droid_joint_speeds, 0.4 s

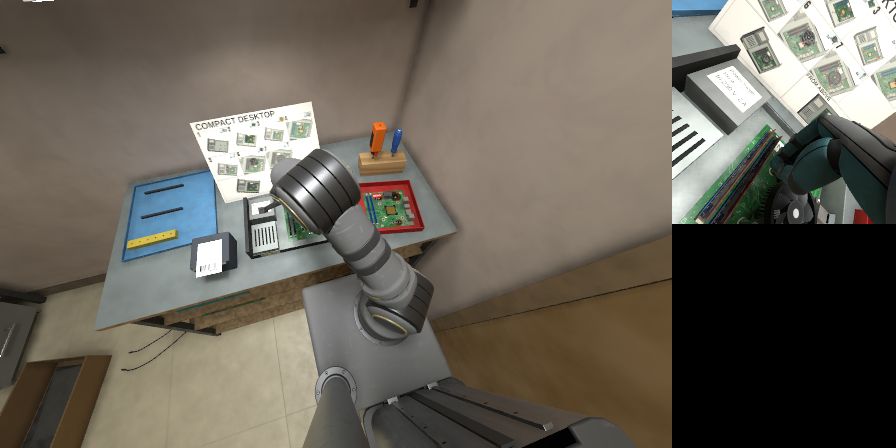R joints -46 33 -22 113 -16 11 47, 473 175 85, -14 0 -99, 99 -4 -14, 0, tips 8 38 100, 16 39 103, 2 43 104. Torso joints 589. Base. Camera 4 141 744, 48 -14 -86, -28 -96 0

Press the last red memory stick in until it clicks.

[-0.81, -0.81, -0.52, 0.55, -0.53, 0.39, 0.55, 0.31, -0.001, -0.066, 0.005, 0.000, 0.065, 0.005, 0.002, 0.056, 0.002, 0.000, 0.000, 0.000, 0.000]
